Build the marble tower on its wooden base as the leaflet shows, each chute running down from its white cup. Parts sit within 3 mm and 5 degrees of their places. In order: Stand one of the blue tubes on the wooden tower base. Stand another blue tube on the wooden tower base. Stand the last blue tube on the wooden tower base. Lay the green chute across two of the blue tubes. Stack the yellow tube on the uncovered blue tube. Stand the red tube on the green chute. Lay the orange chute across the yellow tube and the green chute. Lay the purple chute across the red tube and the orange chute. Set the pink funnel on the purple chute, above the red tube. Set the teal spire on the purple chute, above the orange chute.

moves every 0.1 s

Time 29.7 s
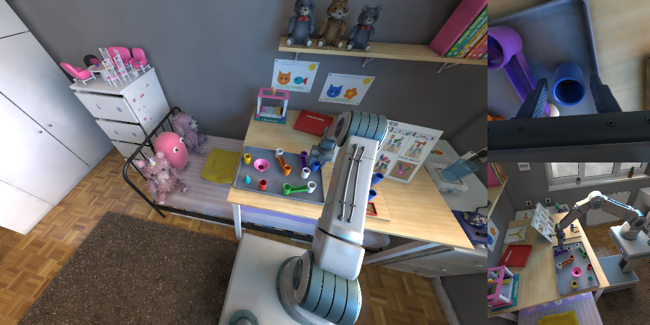C551 R598687397500600500593500462054e572573334

R500509500
hold
hold
R500501500501500500475
hold
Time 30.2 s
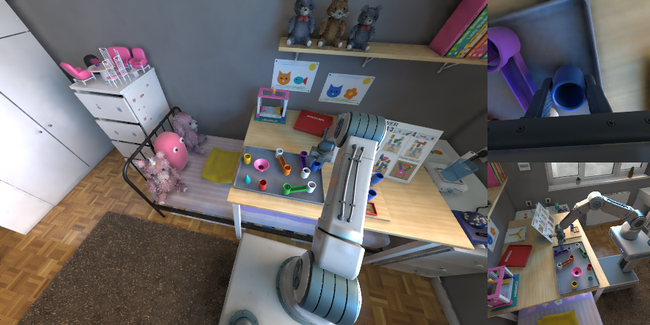C551 R598688397500600500593500462039e573574335

R500501500500500500500
hold
hold
hold
R501489499
R504478498500499500500
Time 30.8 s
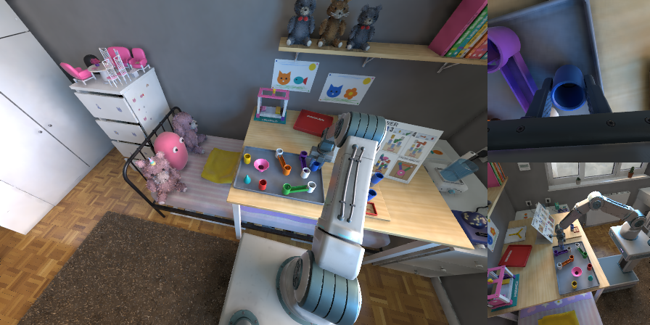C551 R598687396500600500593500462039e572573334

R511472494500493500500
R517476490500485500500
R523481488500480500500
R525485486500478500500
R526488486499477501500
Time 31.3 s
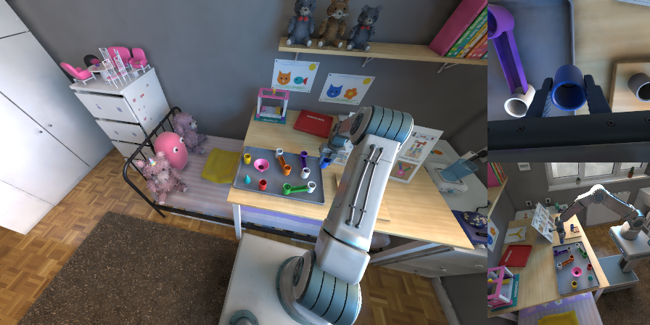C551 R607675392500600501599500487039e578565327

R527489486499477500500
R527491485500478500500
R526493485500478500500
R524496487500482500500
R519499490500487500500
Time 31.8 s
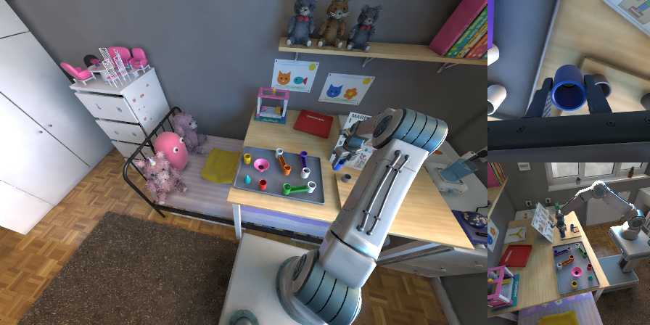C551 R621670385500600500597500526039e587563320

R511501494500493500500
hold
hold
hold
hold
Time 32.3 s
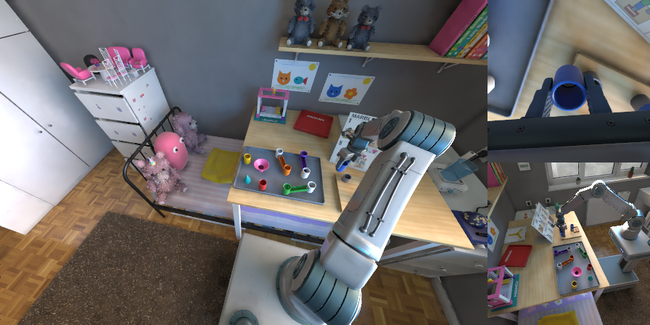C551 R623670383500600500595500532039e589564319

R511503494
R523505488
R528507485
R525509486
R517511491
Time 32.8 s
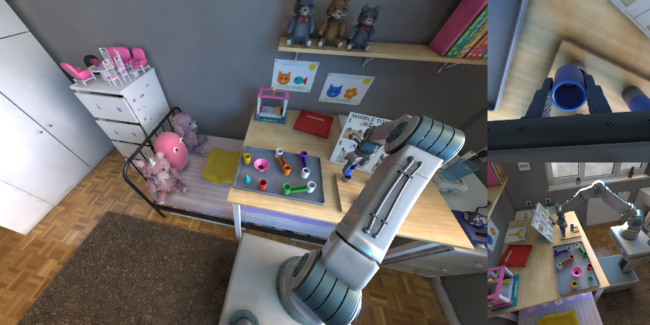C551 R632672379500600500595500531039e594566316

R511512494
R505513497
R501513499
R499512500499500500500
R499511500
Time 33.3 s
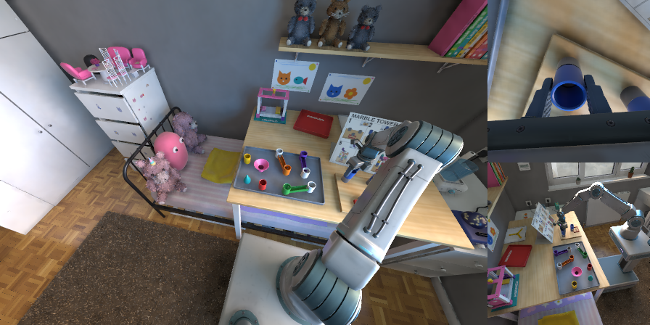C551 R636677377500600500595500531039e597569317

R500508500
R500506500
hold
hold
R500504500
R500502501500500500516
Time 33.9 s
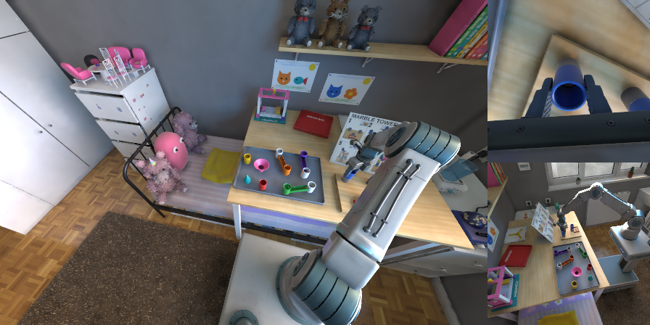C551 R636678377500600500595500531039e597570318

hold
R500501500
hold
R500498500
R500487500
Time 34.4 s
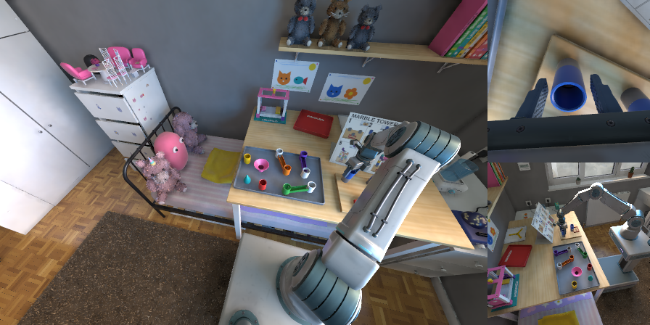C551 R636678377500600500595500531055e597570317

R499473500
R493461498500501500500
R485457496500504500500
R473465494500515500500
R464478491500527500500
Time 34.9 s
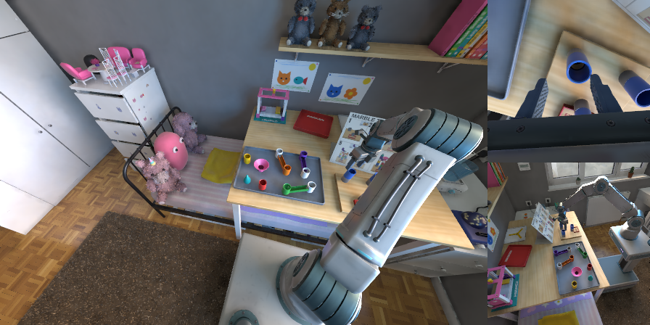C551 R630660375500600500597500523055e590557312

R458491490500533500500
R457499490500534500487
R456505489500534500500
R456508490500534500500
R457510490500534500500
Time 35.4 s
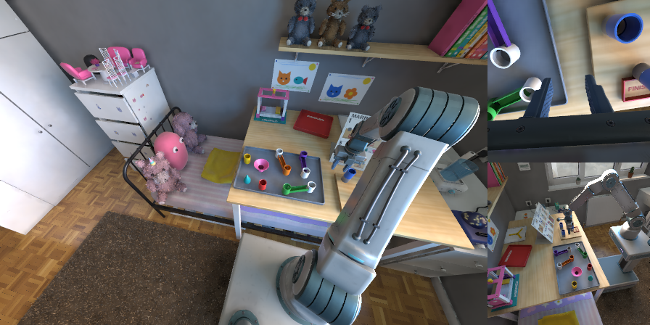C551 R608659370500600500593500464042e574546311

R457511490500534501500
R457512489500534501500
R457511490500534500500
R457512490500534500500
R457513490500534500500
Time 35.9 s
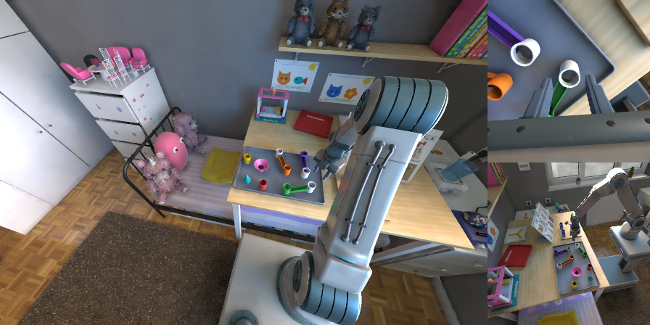C551 R586665365500600501556500417042e559542313

R458514490500534500500
R460515490499532500500
R468516492499524500500
R477516494500515500500
R488511497500507500500
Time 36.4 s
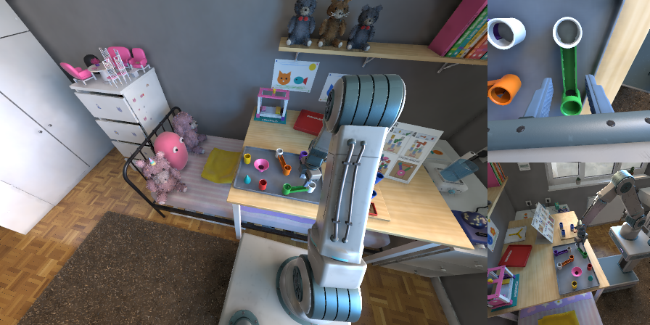C551 R568672360500600500512500401042e547542315

hold
hold
hold
R501514501501500501500
R501527501
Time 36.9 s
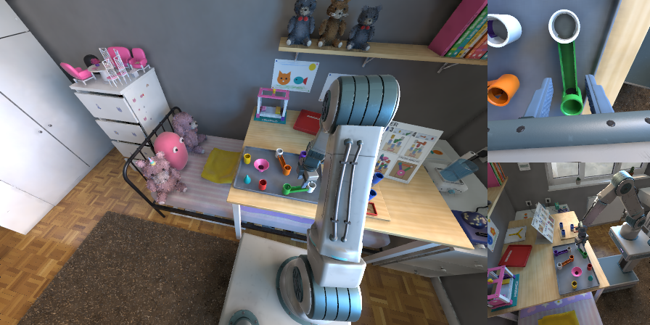C551 R567674360500600500510500400042e547543317

R501535500
R500532500
R500526500
R501520500
R500511500
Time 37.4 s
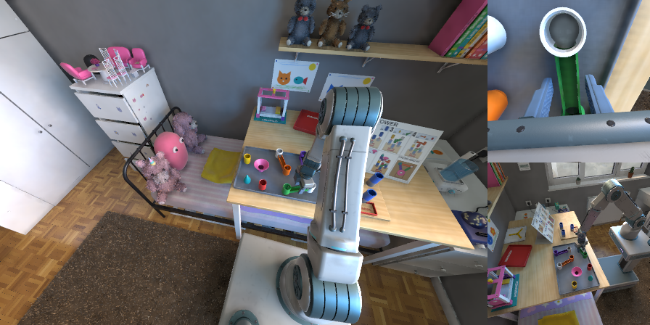C551 R567688360499600500510500400042e551552326

hold
R500501500
R500501500500500500473
hold
hold
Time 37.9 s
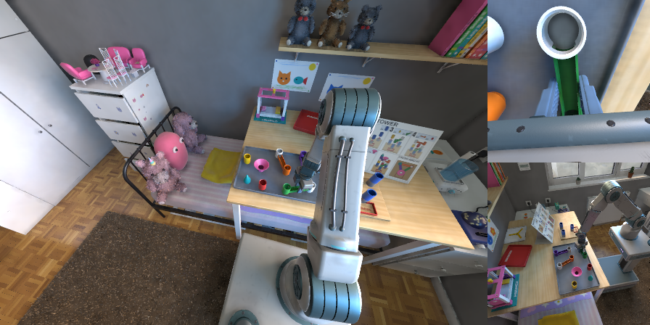C551 R567689360499600500510500400025e551553326

hold
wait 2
R504488500
R511474501500499500500
R525467502500494500500
R538468503500488500500
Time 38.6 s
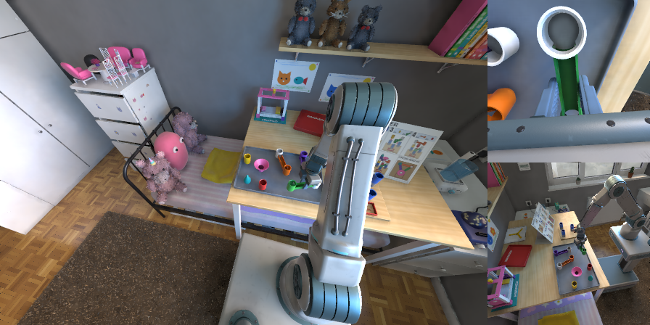C551 R574679361500600501515501401025e552548321

R548472504500485500500
R551474504500485500500
R552477505500485500500
R553478506500484500500
R553480505500484500500
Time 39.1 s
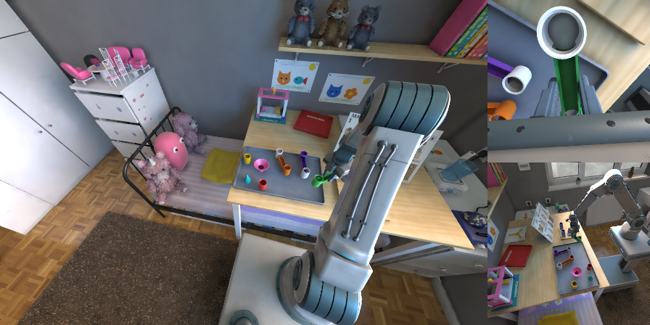C551 R600666363499600500542501409025e565545314

R553480504500484500500
R553480505500485499500
R553480505500485499500
R553482505500485500500
R554485505500485500500
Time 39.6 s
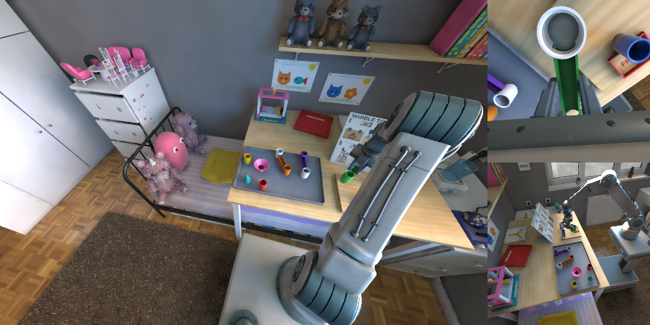C551 R628655366499600500565500424025e579548311

R554492505500486500500
R550500506500488500500
R536512504500493500500
R519520502
R506516501
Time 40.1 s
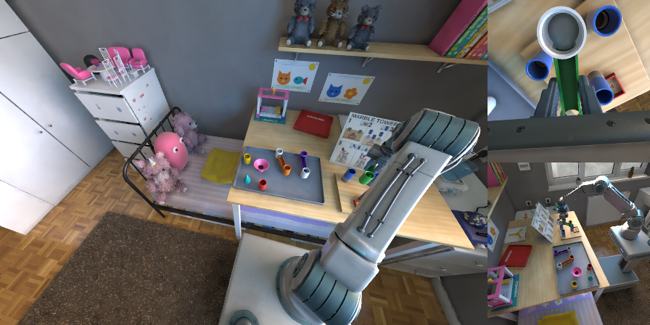C551 R646659368499600500575501434025e591559313

hold
hold
hold
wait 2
R509503490
R519505482
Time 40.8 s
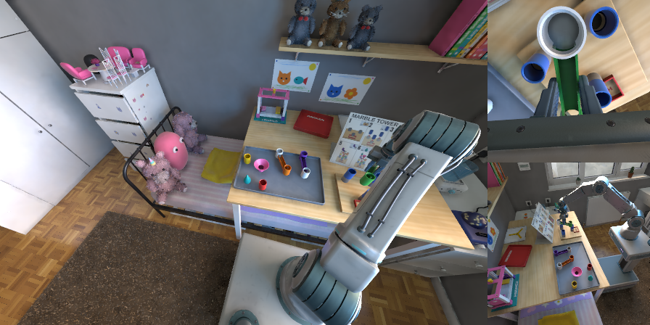C551 R649660365499600500575500434025e593560313

R525507477
R522507481
R515510486500500499500
R509513491
R504514496
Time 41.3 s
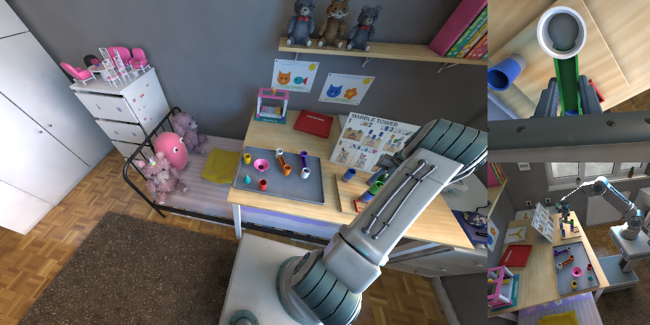C551 R657664358500600500575500434025e598563310

R501513499
R500512500
R500512500
R500511500499500501500
R499512500
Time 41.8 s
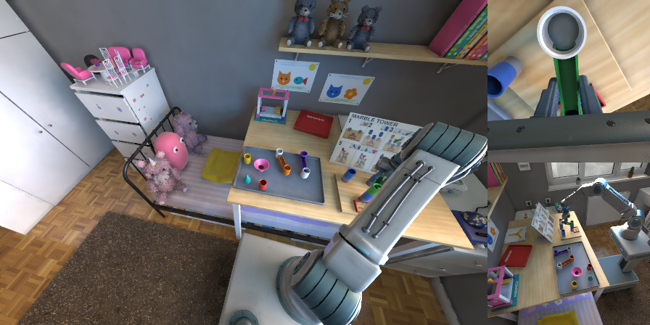C551 R658668358500600500575500434025e600565311

R499513500
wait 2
R500507500
R500503500500500500516
R500502501
hold
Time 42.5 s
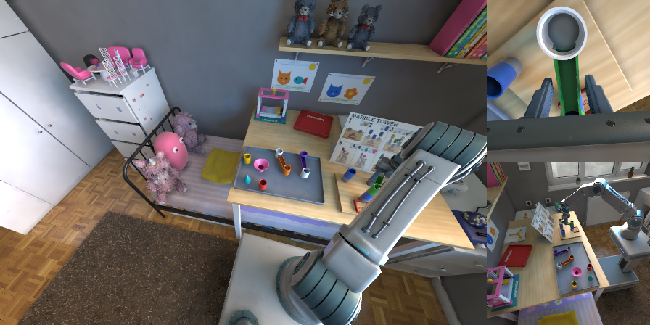C551 R657669358500600500575500434041e599565310

R500499500
R500498500
R499487500
R494475502500499500500
R478472507500497500500
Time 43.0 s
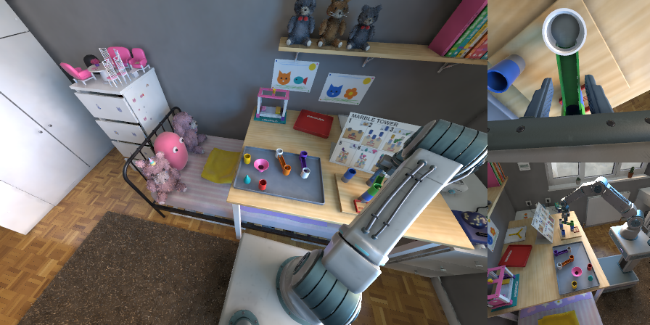C551 R656663358500600500575500434041e598562310

R461479513500495500500
R449489517500493500500
R447497518500491500515
R447502518500490500500
R447505517500490500500
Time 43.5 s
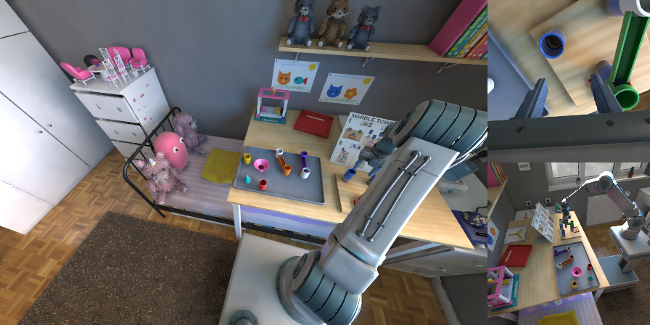C551 R635657365500600500582500443056e584552311

R447506517500490500500
R447507518500490500500
R447507518500490501500
R447507518500490501500
R448507518500490500500
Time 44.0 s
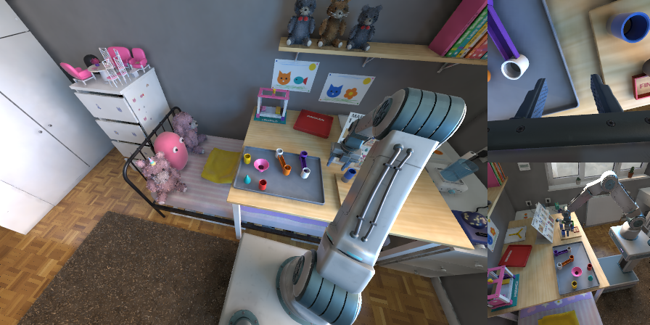C551 R605660375500600500592500460056e573548314

R447508518500490500500
R447507518500491500500
R447507518500491500500
R447507518500490500500
R447507518500490500500
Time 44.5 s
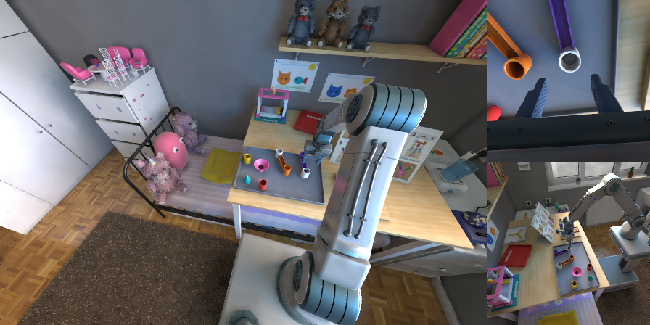C551 R578663384500600500597500477056e561549320

R448507517500490500500
R448507518500490500500
R447507518500490500500
R447507518500491500500
R447507517500490501500
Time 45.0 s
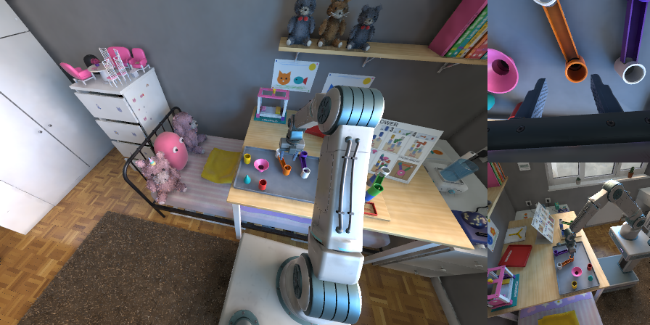C551 R550666393501600500600499494056e549552326

R447507518500490501500
R448507518500490500500
R447507518500490500500
R447508518501490500500
R448509518501490500500
